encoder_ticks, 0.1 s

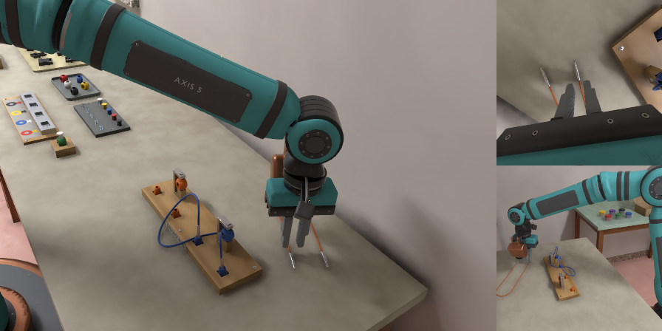R joints 14 11 100 0 69 -100, 723 -170 35, 0 0 -100, -100 8 0, 17. Camera 485 -712 566, 22 81 -55, 97 -21 7
2212,2169,3191,2050,2834,910,17

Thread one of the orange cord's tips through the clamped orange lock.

2212,2175,3208,2050,2809,909,17
